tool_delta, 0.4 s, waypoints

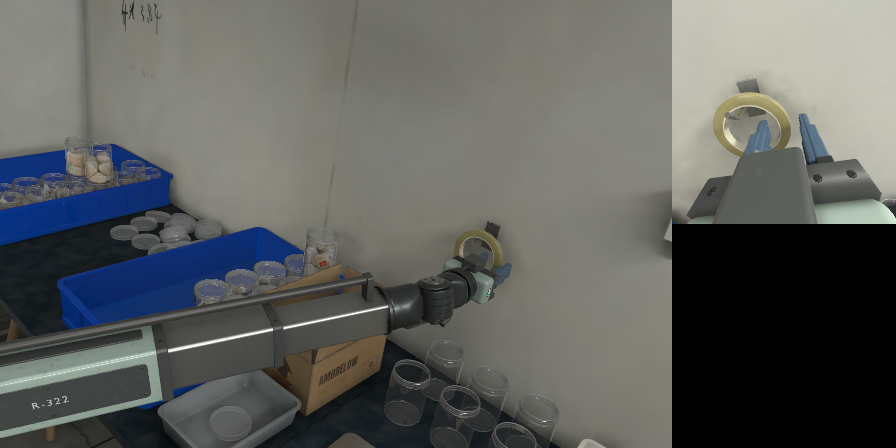R 393 518 1048, 68 0 73, 73 1 -68, 42. Camera 852, 6 41 91, 99 -14 0

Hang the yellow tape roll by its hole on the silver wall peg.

R499500441500499499500
